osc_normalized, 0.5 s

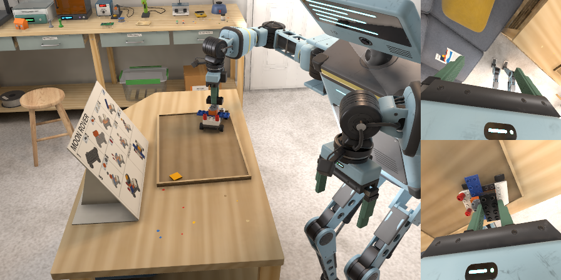R 352 -523 936, 1 0 -100, -65 -76 -1, 31. L 496 284 1080, 0 0 -100, 0 -100 0, 110. Camera 1013 703 1628, -39 -75 -54, -88 47 -2

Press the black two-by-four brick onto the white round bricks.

[0.001, -0.002, 0.066, 0.000, 0.000, 0.000, 0.61, 0.000, 0.000, 0.000, 0.000, 0.000, 0.000, -1.00]
